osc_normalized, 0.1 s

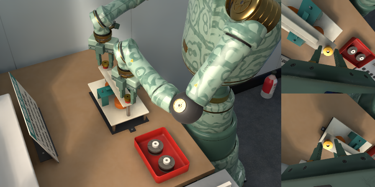R 436 -115 152, 0 1 -100, -90 44 1, 40. L 367 94 152, 1 -1 -100, -69 72 -1, 40. Base. Camera 440 1019 1059, -9 -72 -69, -99 13 0

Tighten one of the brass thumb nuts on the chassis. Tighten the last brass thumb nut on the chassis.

[-0.002, 0.000, -0.006, 0.001, -0.006, 0.354, 0.28, 0.001, -0.003, 0.000, 0.004, 0.011, 0.355, 0.28, 0.000, 0.000, 0.000]
